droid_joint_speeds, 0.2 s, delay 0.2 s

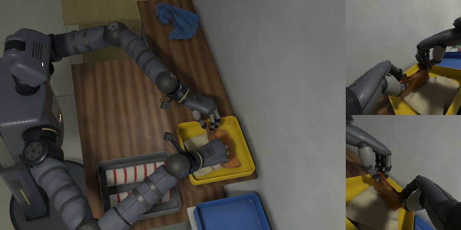R joints 114 70 -92 96 87 -44 17, 634 -338 1319, 47 17 -87, 84 23 49, 0, tips 15 41 123, 19 55 126, 3 54 125, -13 48 122, -27 50 109. L joints 108 -4 -90 66 61 -40 68, 636 -243 1320, 30 -49 -82, -78 36 -51, 0, tips 16 -40 124, 23 -54 126, 4 -56 125, -13 -48 122, -27 -50 109. Torso joints 777. Base. Camera 217 -820 2424, 23 50 -84, 96 -24 12

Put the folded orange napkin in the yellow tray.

[-0.01, 0.12, -0.02, 0.18, -0.07, -0.01, 0.09, 1.00, 0.000, 0.000, 0.000, 0.000, 0.000, 0.000, 0.000, 0.000, 0.000, 0.000, 0.000, 0.000, 0.000, 0.000, 0.000, -0.09, 0.05, 0.09, 0.21, -0.19, -0.13, 0.10, 1.00, 0.000, 0.000, 0.000, 0.000, 0.000, 0.000, 0.000, 0.000, 0.000, 0.000, 0.000, 0.000, 0.000, 0.000, 0.000, 0.002, 0.000, 0.000, 0.00]
